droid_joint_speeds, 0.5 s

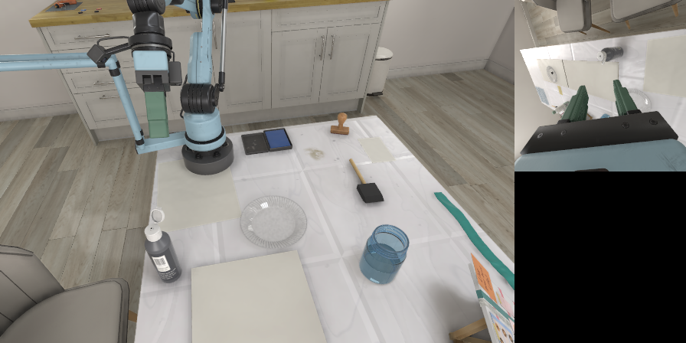R joints 25 -40 71 6 57 -114, 274 -105 304, 54 -15 -83, -84 1 -54, 47. Camera 740 -76 590, -71 23 -67, 32 95 -3

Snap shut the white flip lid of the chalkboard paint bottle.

[0.71, 0.40, 0.74, 1.03, 0.38, 0.13, 0.50]
